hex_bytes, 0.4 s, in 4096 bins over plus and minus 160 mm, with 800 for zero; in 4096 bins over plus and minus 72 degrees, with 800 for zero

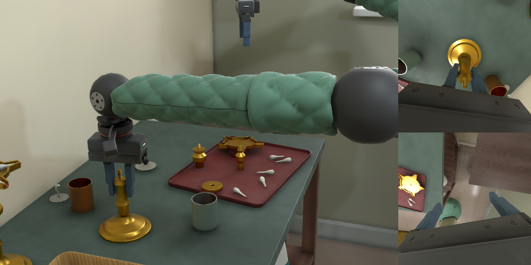R 129 378 1719, 0 100 0, -3 0 100, 110. L -182 541 1037, -1 100 0, -98 -1 22, 28. Camera 1457, -1 37 93, 100 4 0

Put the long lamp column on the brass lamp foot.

8017FF8008008008000008007ED80E7F37FBD50FCE
